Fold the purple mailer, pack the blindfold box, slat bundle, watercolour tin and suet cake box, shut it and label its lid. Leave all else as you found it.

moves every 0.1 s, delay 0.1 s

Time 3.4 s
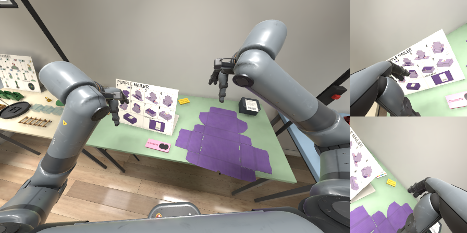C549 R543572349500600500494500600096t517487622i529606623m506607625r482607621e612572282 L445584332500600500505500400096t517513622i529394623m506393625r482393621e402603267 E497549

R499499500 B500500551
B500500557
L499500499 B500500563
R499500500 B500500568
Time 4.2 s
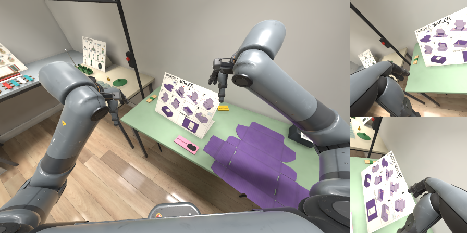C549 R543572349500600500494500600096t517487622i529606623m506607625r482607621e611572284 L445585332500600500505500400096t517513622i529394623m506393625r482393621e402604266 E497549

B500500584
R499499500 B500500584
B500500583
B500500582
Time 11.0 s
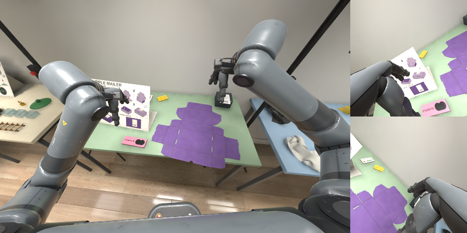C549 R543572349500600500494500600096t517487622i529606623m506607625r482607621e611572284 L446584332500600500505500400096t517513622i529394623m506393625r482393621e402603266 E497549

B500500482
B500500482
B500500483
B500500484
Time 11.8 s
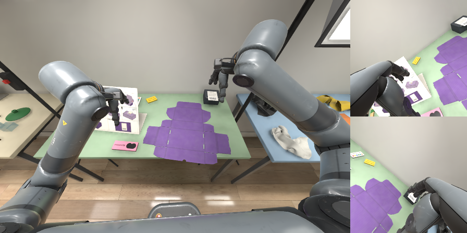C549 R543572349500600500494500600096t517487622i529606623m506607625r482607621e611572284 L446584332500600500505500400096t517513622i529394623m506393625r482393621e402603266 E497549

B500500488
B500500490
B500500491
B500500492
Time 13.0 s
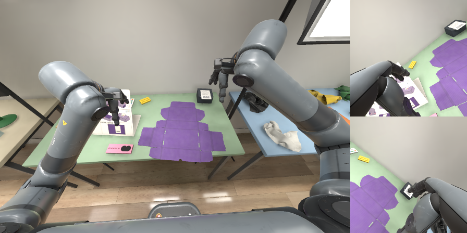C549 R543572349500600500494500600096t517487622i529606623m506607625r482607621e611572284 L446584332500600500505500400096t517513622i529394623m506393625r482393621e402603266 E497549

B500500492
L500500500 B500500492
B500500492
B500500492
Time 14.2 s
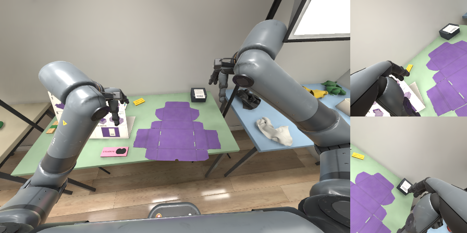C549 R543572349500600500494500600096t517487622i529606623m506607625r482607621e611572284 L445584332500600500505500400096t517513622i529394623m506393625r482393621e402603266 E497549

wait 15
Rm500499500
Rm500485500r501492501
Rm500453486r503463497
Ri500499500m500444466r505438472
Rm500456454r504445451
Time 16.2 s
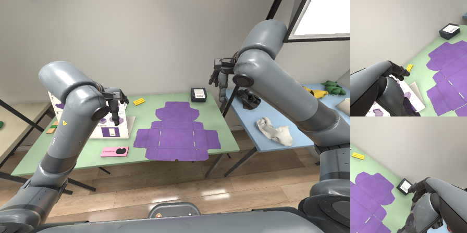C549 R543572349500600500494500600087t517487622i529606624m506575619r484583621e611572284 L445585332500600500505500400096t517513622i529394623m506393625r482393621e402603266 E497549

Rm500481464r502471454
Rr500493474
Rm500499494
Rm500499498r500500494
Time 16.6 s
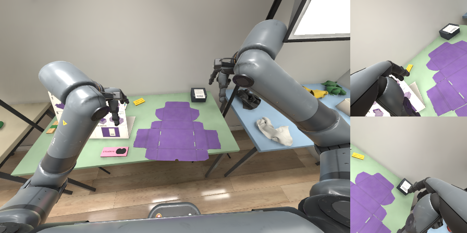C549 R543572349500600500494500600071t517487622i529605624m506544576r487540571e611572284 L445585332500600500505500400096t517513622i529394623m506393625r482393621e402603266 E497549

R498506498t500502501i500498501 L506507502500505500500
R494516495501500500500 L515520506500514500500
R489528492502500501500t500504501i500496501 L524533511500524500500
R486535491502500501500t500503501 L531543515499531500500
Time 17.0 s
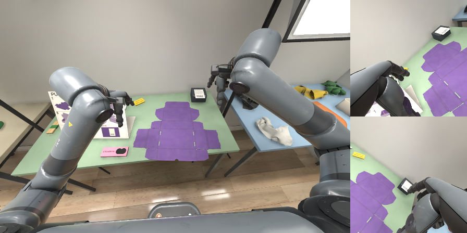C549 R541576348500600501494499600068t517489622i529603624m506544575r487540567e611573283 L450590334500600500491500400096t517513622i529394623m506393625r482393621e402605264 E497549

R484540490502499501500t500504501i500496501 L536550517499536500500
R483543489502499501500t500509502i500493502m500500499r500500499 L538552518500538500500
R483545488502500501500t500504500i500497500m500501500r500500501 L538553518500538500500
R483545487503500501500t500505501i500496501m500500499r500500501 L538553518500538500500
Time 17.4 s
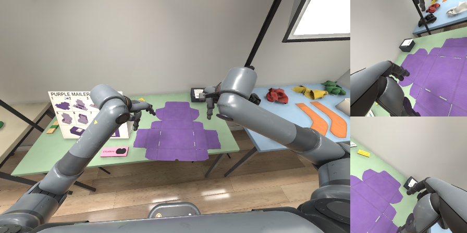C549 R533596343498600505494495600056t517497624i528596626m506544574r487540566e611583276 L467614343498600499436498423096t517513622i529394623m506393625r482393621e404607263 E497549

R484545485t500513502i499488501m500500498r500500498 L538553519500538499500
R485545483t500502499i500499499m500500501r500500499 L537552519500537499500
R486544482t500500499i500501499m500500501r500501500 L535548517500535500500e525497529
R487543480i501503498r500500501 L531542515501531500500
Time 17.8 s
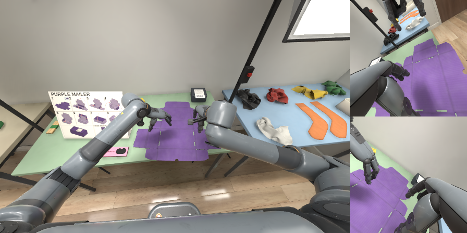C549 R527616336498600507494493600050t517502624i528592626m506544575r487540566e610591271 L483636351497600499405497468096t517513622i529394623m506393625r482393621e412605274 E497549

R487543479499499500500t500501498i500498499r500500501e496515487 L525533512501525499500
R488543478t500504498e495514487 L517523508500517500500
R489542477502500501500t500505496i500495495e497514482 L510514504500510500500
R491540475506499502500t500505493i500494493
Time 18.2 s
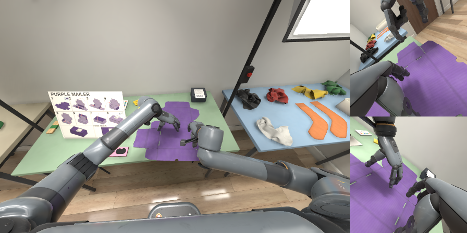C549 R521634327498600507494493600045t517504622i527589624m506544575r487540567e608598264 L491647354497600499400497496096t517513622i529394623m506393625r482393621e420603282 E497549

R492535474509498503500t500504493i500495493 L501501500
R494529475509498504500t500504493i500496493
R496524479508499504500t500505493i500496493
R497519484507499503500t500506496i500496497
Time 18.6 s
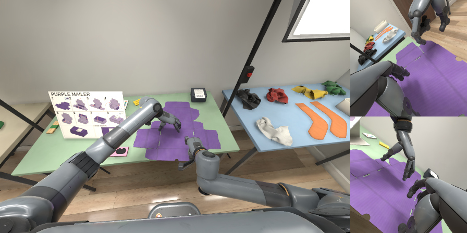C549 R518647317493598520492480598036t517510613i527582614m506544575r487540567e609601252 L492647355497600500400497496096t517513622i529394623m506393625r482393621e421603283 E497549

R498512490504499502500t500509499i499492499m500500498r500500498
R499505496t500501498i500499498m500499500r500500501
Rt500503499i500496498m500500499r500500499
R500500500500500500500t500507499i499493498m500500497r500500497
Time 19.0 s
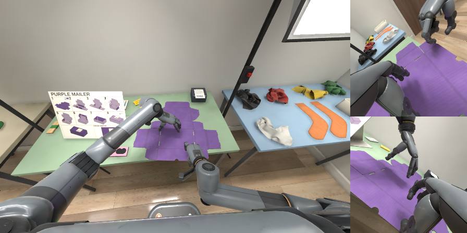C549 R518650315491597523492476597028t517516611i527577612m506543574r487540566e609602249 L491647355497600500400497496096t517513622i529394623m506393625r482393621e421603283 E497549

Rt500497500i500502500m500500501r500500501
Rt500496499i501504499r500500501
hold
Re495508485
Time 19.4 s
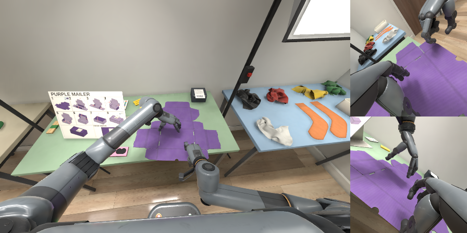C549 R518650315491597523492476597030t517514610i527578610m506543575r487540566e609602249 L491647355497600500400497496096t517513622i529394623m506393625r482393621e421603283 E497549

Re489515472
Re486516468
Re484515469
Re487511476
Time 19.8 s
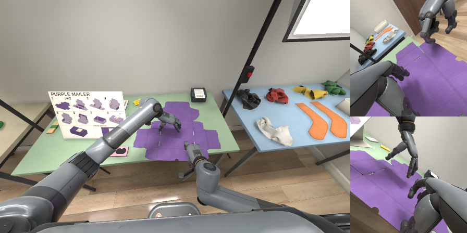C549 R518650315491597523492476597031t517514609i527579610m506543575r487540566e605607240 L491647355497600500400497496096t517513622i529394623m506393625r482393621e421603283 E497549

hold
hold
hold
R500512499508500501500t500503499i500497499 L500515500500501500500
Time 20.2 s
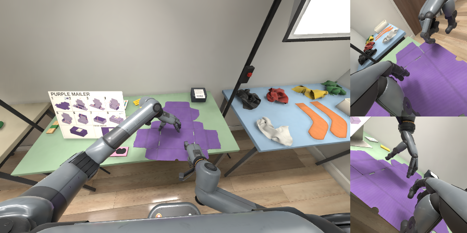C549 R518650315491597523492476597031t517514609i527579610m506543575r487540566e602609233 L491647355497600500400497496096t517513622i529394623m506393625r482393621e421603282 E497549

R500524498514500501500t500504499i500496499m500500499 L501530500
R500526496514500501500t500502499i500498499m500501500 L501532499
R500521497511500501500t500502499i500499499 L500525500
R500513498507500501500t500508498i499491497m500500498r500500499 L500515500
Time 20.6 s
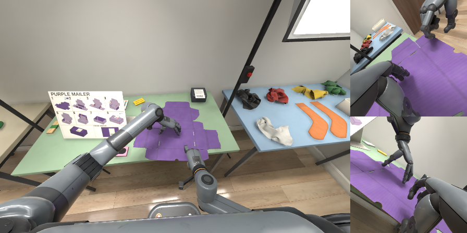C549 R518659315491591540493460591027t517516608i527576609m506544575r487540566e601610228 L492658355497600500400497497096t517513622i529394623m506393625r482393621e423605282 E497549

Rt500502499i500498500m500499500r500500501
Rt500505499i500496499m500500499r500500499
Rt500498501i500503502m500500501r500500501 L500499500
Ri500502501
hold
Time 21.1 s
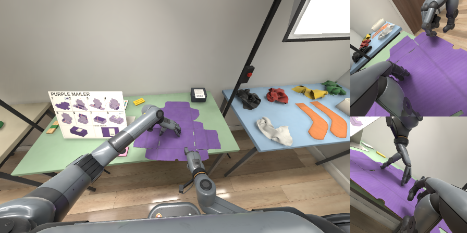C549 R518661315490589543493456589022t517520608i526573609m506544574r487540567e600610227 L492661355497600500400497497096t517513622i529394623m506393625r482393621e424606281 E497549

Rt500499500 L500502500
L500506500
L500509500
L499511500
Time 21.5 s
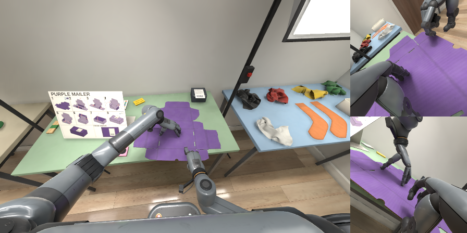C549 R518661315490589544493456589023t517519608i526574609m506544575r487540567e600610227 L492661355498600500400498497096t517513622i529394623m506394624r482393621e424606282 E497549

L499513500
L499514500m500499501
L499515500
hold
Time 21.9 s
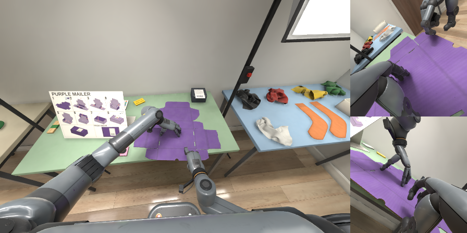C549 R518661315490589544493456589023t517519608i526574609m506544575r487540567e600610228 L492662356501600501400502498096t517513622i529394623m506394623r482393621e424606282 E497549

Lm500498502
hold
Lm500498503
Lm500497503 E493496
E471485
E440469
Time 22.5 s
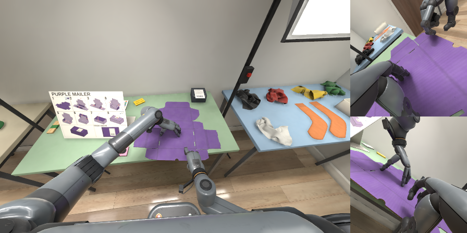C548 R518660315490589544492456589023t517519608i526574609m506544575r487540567e600610228 L492662356502600502400502497096t517513622i529394623m506394624r482393621e424607281 E497548

E406452
Lm500496501 E379438
E363429
E361428
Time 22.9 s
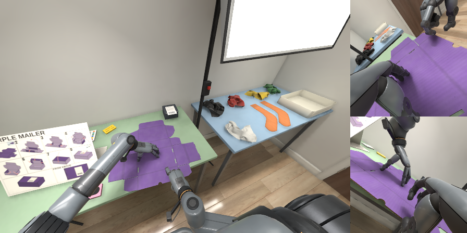C538 R489664315476589538463456582023t517519608i526574609m506544575r487540567e596614260 L451666345502600503407503464096t517513622i529394623m506394625r482393621e412610252 E477538

Lm500495501 E373434
E397446
E432464
hold
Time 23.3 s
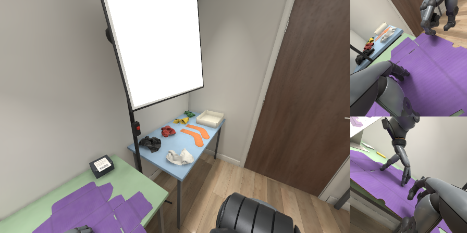C522 R445670294459589519425456550023t517519608i526574609m506544575r487540567e565620305 L397672299500600503440503420096t517513622i529394623m506394625r482393621e413616200 E445522

Lm500495501
Lm500494501
hold
Lm500494500
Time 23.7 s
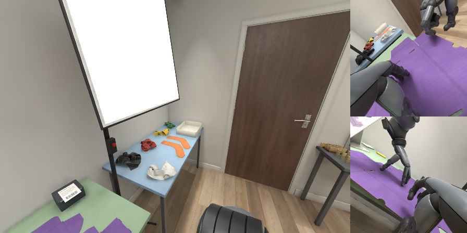C518 R437672287457589514420456540023t517519608i526574609m506544575r487540567e555622312 L389673286500600503450503413096t517513622i529394623m506394625r482393621e417618189 E438518

hold
Lm500494500
E509506
Lm500494500 E532519
E565538
E598558
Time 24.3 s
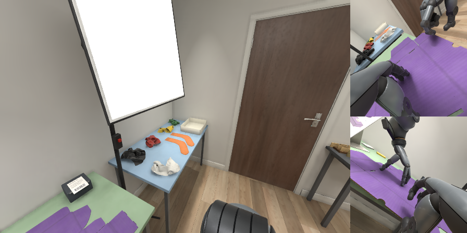C520 R441671291458589517423456546023t517519608i526574609m506544575r487540567e560621308 L393672293500600503444503417096t517513622i529394623m506393625r482393621e415617195 E442520

E624573
E637581
E637580
E622572
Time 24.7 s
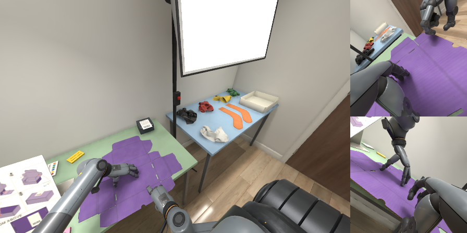C538 R481664313473589535456456578023t517519608i526574609m506544575r487540567e592614269 L440666339502600503410503456096t517513622i529394623m506393624r482393621e410610243 E472538

E595556
E559535
hold
hold
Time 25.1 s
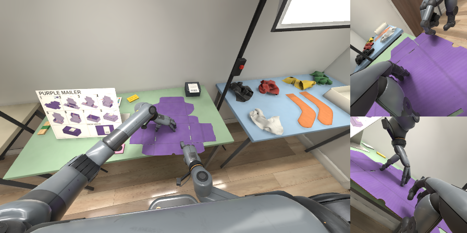C552 R516659316489589543490456589023t517519608i526574609m506544575r487540567e601609232 L488661356502600502400503495096t517513622i529394623m506393624r482393621e423606280 E495552

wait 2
Lm500494501
hold
R501503502
R501512503 L501516500
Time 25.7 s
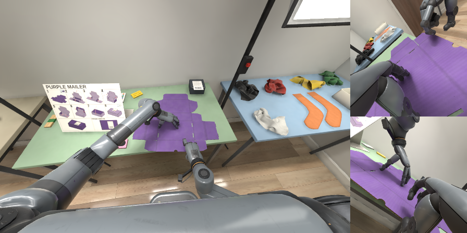C552 R517659316489589544491455589023t517519608i526574609m506544575r487540567e601609230 L490661357503600502400503496096t517513622i529394623m506393625r482393621e423605281 E496552

R502520505 L501518500m500493500
R502517509 L501519500
R502508512
R501500513
